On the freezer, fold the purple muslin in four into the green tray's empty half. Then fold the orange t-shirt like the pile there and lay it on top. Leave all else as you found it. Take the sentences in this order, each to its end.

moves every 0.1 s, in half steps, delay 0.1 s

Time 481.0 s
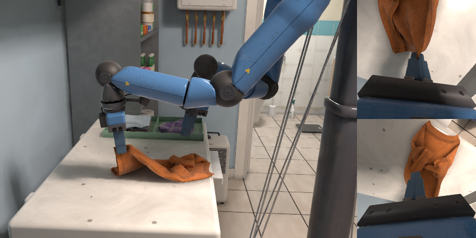C517 R505599531474596494559511420000e580567580 L460602499510599510517508402004e534551485

R463502497503468505500 L498502496506498505500
R466502497503468505500 L498502496506498505500
R466502497503468505500 L498502496505500504500
R463502497505470504500 L498500496505500504500
R464506495505470504500 L498502496505500504500
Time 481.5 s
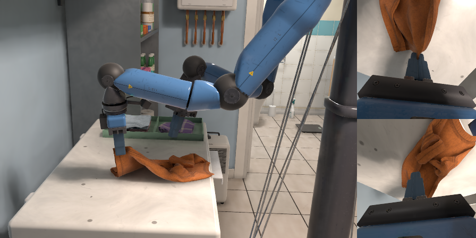C517 R495600530472595489580517442000e575566578 L459603498506599514517513402004e536552484

R467512492503468505500 L498502496506500505500
R465514491503468505500 L498502496507498504500
R467514490505468504500 L498504496506498502500
R465512491506468505500 L498504496506500502500
R467514492505468507500 L498504496507500504500
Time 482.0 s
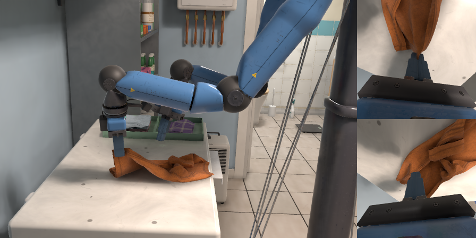C517 R485604528473595485593522469000e568564575 L459604496502598520517519403004e537553482

R467514492503468505500 L498502496506500505500
R467514492505470504500 L501502496505500504500
R465512491505470504500 L498502496506498502500
R467512490505468504500 L498502496507498504500
R467514492503468505500 L498502496507500504500
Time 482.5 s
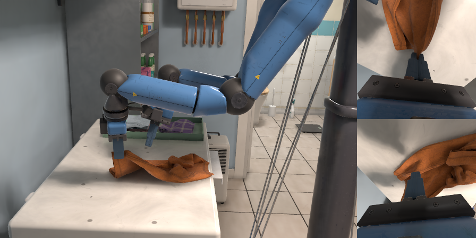C517 R475608525474595481596527499000e560561573 L458605495499597525518525405004e539554480

R467514492503468505500 L498504496506500502500
R468514491505470504500 L498504496506500502500
R468514491505470504500 L500502497506500505500
R469518489505470504500
R472524486506472505500 L501500498
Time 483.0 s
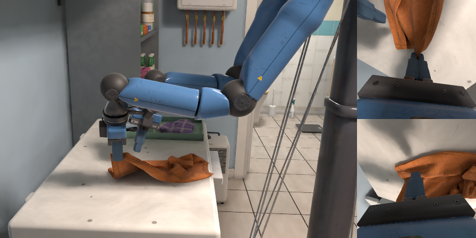C517 R466612523477594477591530529000e551557570 L458606494495595530516531406004e540555479

R475526483506474505500
R475528483505474504500
R473528482505474504500
R475526483505476504500
R485518490503486503500
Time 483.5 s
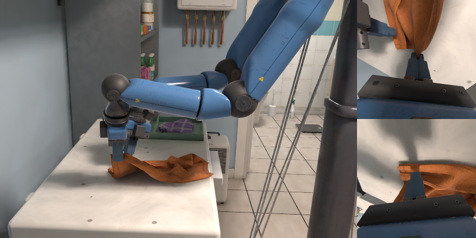C517 R459620518479595476579531552000e541550565 L458606494495595530516531406004e540555479

R494512498
R500510500
R500508500
hold
R500502500
